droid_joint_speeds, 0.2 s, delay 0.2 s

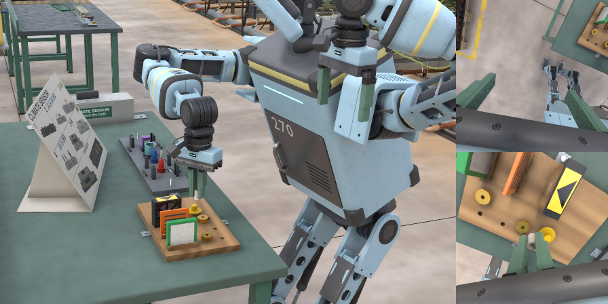R joints 120 13 -99 106 -86 81 -119, 401 8 94, 0 0 -100, 52 -86 0, 12. L joints 30 118 35 116 -44 110 -138, 282 368 402, 0 0 -100, 0 -100 0, 110. Torso joints 438. Base. Camera 1077 1249 754, -49 -79 -36, -86 51 4

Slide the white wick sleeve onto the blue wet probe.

[0.05, 0.68, -0.03, 0.54, -0.05, 0.06, 0.09, 0.92, 0.00, 0.00, 0.00, 0.00, 0.00, 0.00, 0.00, 0.00, 0.000, 0.000, 0.000, 0.00]
